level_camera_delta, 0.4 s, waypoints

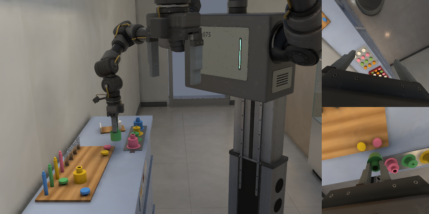R -227 531 1500, 0 100 0, 3 0 100, 23. L 22 133 692, 0 100 0, 66 0 -75, 110. Base. Camera 657, -1 28 96, 100 3 0

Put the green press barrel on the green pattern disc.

R576506647500500500494 L500499501500500500500 B500500500
